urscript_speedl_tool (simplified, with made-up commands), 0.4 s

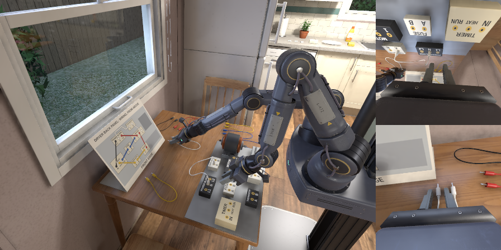R -77 821 1046, -71 65 29, 37 0 93, 28. L 163 693 627, -55 80 24, -39 0 -92, 22. Base. Camera 837, 1 56 83, 100 -2 0

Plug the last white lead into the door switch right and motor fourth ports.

right: speedl(in_tool([0.000, 0.000, 0.000, 0.00, 0.00, 0.00]), a=5)
right: rq_move(255)
left: speedl(in_tool([0.000, 0.000, 0.000, 0.00, 0.00, 0.00]), a=5)
left: rq_move(204)
set_base([0.000, 0.000, 0.000])
